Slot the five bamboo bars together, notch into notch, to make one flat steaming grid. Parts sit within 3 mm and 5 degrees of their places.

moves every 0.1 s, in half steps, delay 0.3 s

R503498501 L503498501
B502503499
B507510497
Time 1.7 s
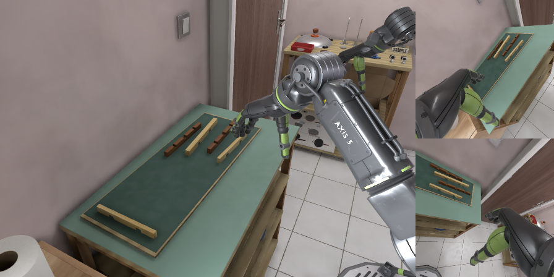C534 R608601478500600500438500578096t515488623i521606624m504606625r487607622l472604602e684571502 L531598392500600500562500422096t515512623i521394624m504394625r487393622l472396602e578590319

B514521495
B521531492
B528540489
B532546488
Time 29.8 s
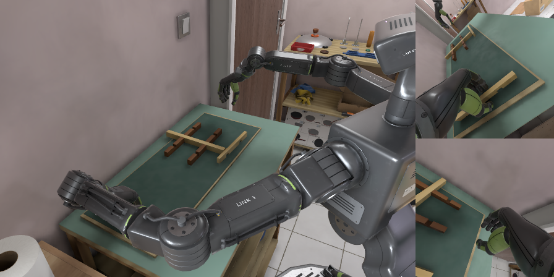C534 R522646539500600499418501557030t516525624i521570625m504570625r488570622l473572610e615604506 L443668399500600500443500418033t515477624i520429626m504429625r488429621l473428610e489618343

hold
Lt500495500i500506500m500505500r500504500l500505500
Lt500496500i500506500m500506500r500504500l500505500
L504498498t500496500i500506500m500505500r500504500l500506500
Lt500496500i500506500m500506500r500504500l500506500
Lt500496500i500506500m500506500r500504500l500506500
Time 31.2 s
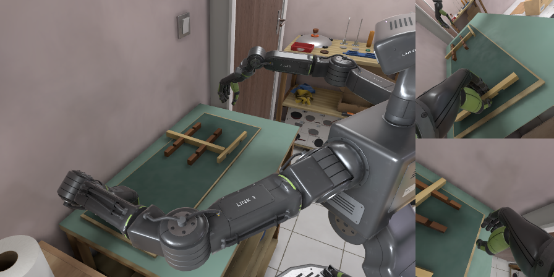C534 R522646539500600499418501557030t516525624i521570625m504570625r488570622l473572610e615604506 L443668399500600500443500418009t515468625i521444626m504444626r488446622l472448609e489618343

L503486501
L503474501
L503460501
L510456511
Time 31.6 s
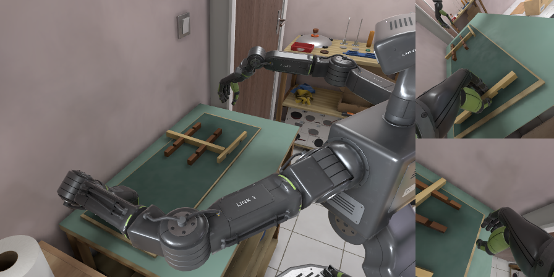C534 R522646539500600499418501557030t516525624i521570625m504570625r488570622l473572610e615604506 L443668399500600500443500418008t516467625i521444626m504445626r487447622l472448609e489618343

L520466533
L531480563e490516522
L545492592500502500500e486530537
L554496612e487540548
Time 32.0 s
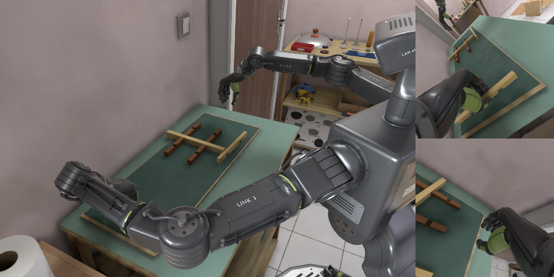C534 R522646539500600499418501557030t516525624i521570625m504570625r488570622l473572610e615604506 L443661400500600500443500418008t516467625i521444626m504445625r487447622l472448609e489617344

L557498619
L557496619503502501500t500488496r501503499
L559496618
L557496619500502500500
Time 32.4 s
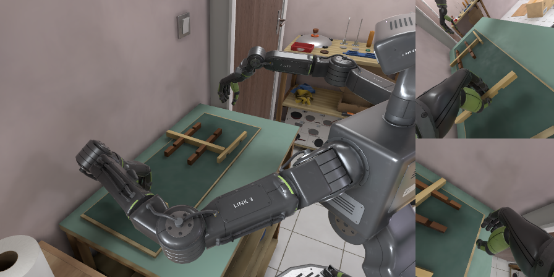C534 R522646539500600499418501557030t516525624i521570625m504570625r488570622l473572610e615604506 L452659419500600499442500419008t516467625i521444626m504445625r487447622l472448609e487623351

L557496619500502500500
L556498615
L555498609503502501500
L549496596
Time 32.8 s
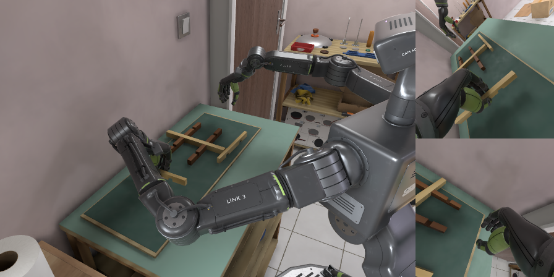C534 R522646539500600499418501557030t516525624i521570625m504570625r488570622l473572610e615603506 L463659445500600499441500419008t516467624i521444626m504445625r488448622l472448609e484632368

L541496584
L534498568
L528502551501502502500e508496545
L519502535
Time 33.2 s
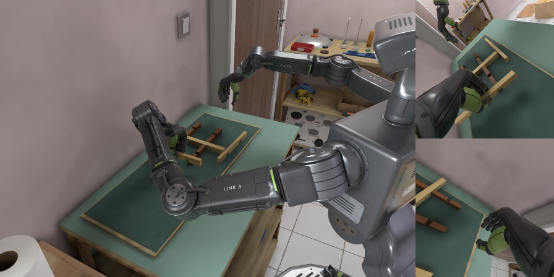C534 R522646539500600499418501557030t516525624i521570625m504570625r488570622l473572610e615603506 L474659468500600500440500420008t516467624i521444626m504445625r488448622l472448609e485635387

L511504519
L509504509
Lt499488497m501501499r500504498
hold
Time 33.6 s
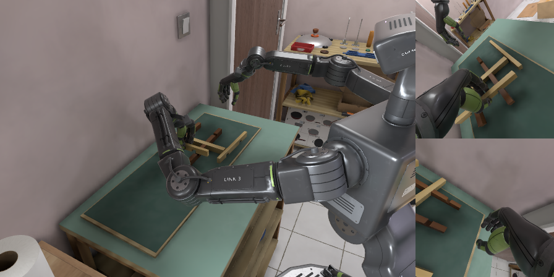C534 R522646539500600499418501557030t516525624i521570625m504570625r488570622l473572610e615603506 L480659480500600500439500421008t516467624i521444626m504445625r488448622l472448609e487635398

L502498499
hold
hold
hold
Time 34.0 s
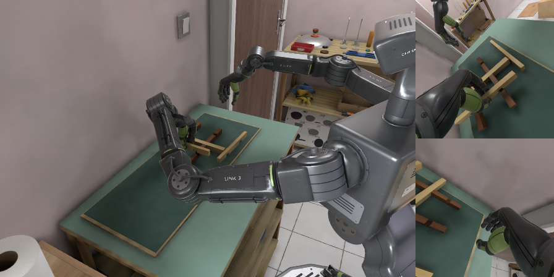C534 R522646539500600499418501557030t516525624i521570625m504570625r488570622l473572610e615603506 L480660482500600500439500421008t516467625i521444626m504445625r487448622l472448609e488635398

L504498500502500504500
L508500503503500507500
L507502501503500507500
L504504500503500505500
L502510499
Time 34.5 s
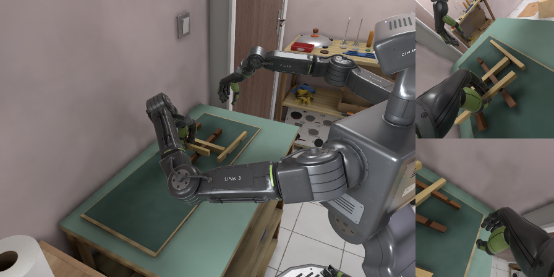C534 R522646539500600499418501557030t516525624i521570625m504570625r488570622l473572610e615603506 L480661482500600500439500421008t516467625i521444626m505445625r487448622l472448609e488636398

L504514500
L504510500
L503504501
hold
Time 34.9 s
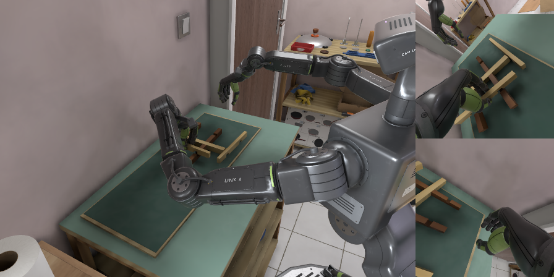C534 R522646539500600499418501557030t516525624i521570625m504570625r488570622l473572610e615603506 L481662482495600502439499421008t516467625i521444626m505445625r487448622l472448609e488637397

hold
hold
L504498498498500501500
L504500498496502502500
